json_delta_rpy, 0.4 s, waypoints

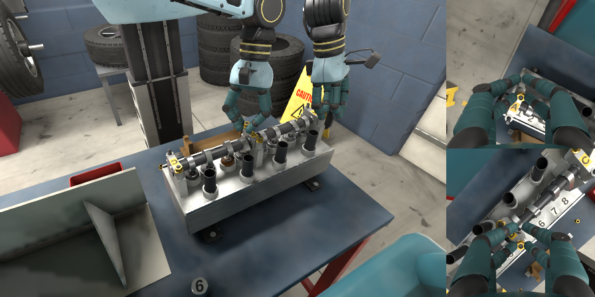R 437 55 193, 21 -20 -96, -69 -72 0, 5, tips 19 -11 130, 19 10 129, -19 13 131, -19 -13 130. L 489 257 192, 28 14 -95, 45 -90 0, 0, tips 19 10 129, 19 -7 128, -19 -13 130, -19 13 131. Base. Camera 800 -191 509, -66 35 -66, 47 89 0

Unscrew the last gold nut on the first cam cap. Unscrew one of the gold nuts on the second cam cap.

{"right": {"position": {"x": 3.3, "y": 15.8, "z": 0.3}, "rotation": {"roll": 0.0, "pitch": -0.2, "yaw": 62.2}, "grip": 0.00, "thumb": {"thumb_x": 0.0, "thumb_y": 10.4, "thumb_z": -4.3}, "index": {"index_x": 0.0, "index_y": -14.4, "index_z": -6.7}, "middle": {"middle_x": 0.0, "middle_y": -20.4, "middle_z": -9.8}, "ring": {"ring_x": 0.0, "ring_y": 19.0, "ring_z": -9.2}}, "left": {"position": {"x": -12.0, "y": 6.6, "z": 3.4}, "rotation": {"roll": 4.3, "pitch": -8.8, "yaw": 57.2}, "thumb": {"thumb_x": 0.0, "thumb_y": -9.1, "thumb_z": -4.3}, "index": {"index_x": 0.0, "index_y": 13.3, "index_z": -6.8}, "middle": {"middle_x": 0.0, "middle_y": 19.9, "middle_z": -9.6}, "ring": {"ring_x": 0.0, "ring_y": -20.4, "ring_z": -9.5}}, "base": {"forward": -0.1, "left": 0.0, "turn_left": 0.0}}
